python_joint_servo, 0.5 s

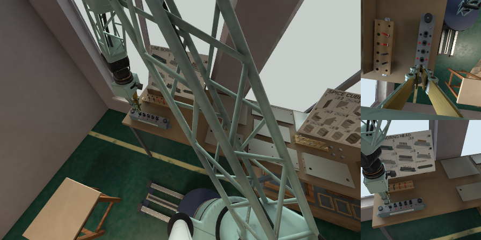R joints -58 44 102 0 33 147, 444 666 120, 0 0 -100, -100 -1 0, 6. Torso joints 225. Base. Camera 46 233 781, 52 18 -84, 33 -94 0
arm.servo_j([-1.015, 0.775, 1.784, -0.003, 0.579, 2.573])
arm.gripper.move(0.006)
torso.move(0.225)
base.move(0.000, 0.000, 0.000)

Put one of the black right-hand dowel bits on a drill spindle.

arm.servo_j([-1.015, 0.776, 1.785, -0.003, 0.577, 2.574])
arm.gripper.move(0.022)
